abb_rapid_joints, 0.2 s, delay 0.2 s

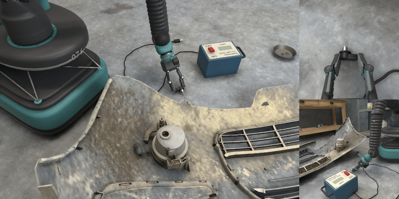R joints -51 75 97 -94 40 -5, 518 324 24, 59 -29 -75, -53 -84 -9, 38. Torso joints 46. Camera 872 -423 855, -38 55 -75, 83 55 -1
MoveAbsJ [-50.7,75.1,96.8,-93.7,39.9,-4.6], vmax, fine, tool0;
g_MoveTo 38.3;
Set_torso [45.7];

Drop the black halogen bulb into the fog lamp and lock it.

MoveAbsJ [-51.3,72.9,98.7,-92.7,39.9,-5.1], vmax, fine, tool0;
g_MoveTo 0.0;
